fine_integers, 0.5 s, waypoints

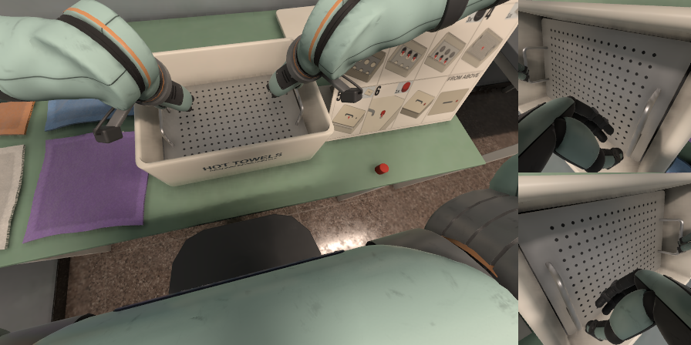R 470 -167 918, 60 -47 -65, 6 83 -55, 19, tips 13 23 105, 18 55 105, 3 55 105. L 467 100 918, 59 49 -64, -7 82 57, 19, tips 13 -24 104, 18 -55 105, 3 -55 105. Base. Camera 180 -16 1237, 29 -12 -95, -22 -97 5
47032,-16695,91818,-1714,23899,-7415,1887,1302,2341,10476,1778,5471,10495,322,5503,10546,46707,10031,91821,1593,23935,7739,1907,1287,-2356,10407,1789,-5538,10509,326,-5508,10535,0,0,0

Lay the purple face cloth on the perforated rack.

47200,-16248,105715,-1705,23892,-7433,1887,1298,2354,10475,1776,5479,10493,324,5524,10554,46878,9585,105684,1556,23875,7699,1895,1260,-2322,10401,1859,-5634,10496,324,-5500,10537,-2,-1,0
